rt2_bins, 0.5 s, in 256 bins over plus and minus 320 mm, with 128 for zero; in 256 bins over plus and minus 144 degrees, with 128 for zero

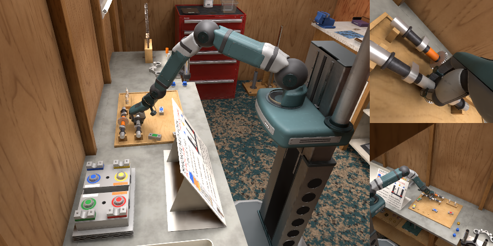R 649 -280 32, -4 -17 -99, 97 -23 0, 0, tips 18 38 123, 24 52 125, 6 56 125. Base. Camera 533 873 846, -8 -81 -58, -100 9 2

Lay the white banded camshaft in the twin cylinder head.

0 128 128 131 128 128 128 255 128 128 128 128 128 128 128 128 128 128 128 128
